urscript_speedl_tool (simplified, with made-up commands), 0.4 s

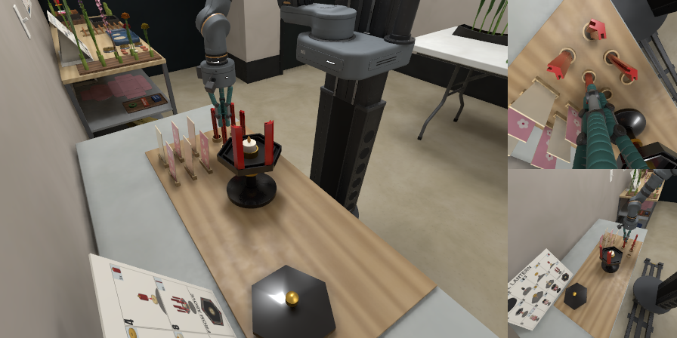R -115 472 833, 0 100 0, 85 0 53, 12. Base. Camera 594, -2 63 77, 100 3 0

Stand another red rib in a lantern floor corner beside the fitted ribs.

speedl(in_tool([-0.004, 0.000, -0.032, 0.00, 0.00, 0.02]), a=5)
rq_move(255)
set_base([0.000, 0.000, 0.000])
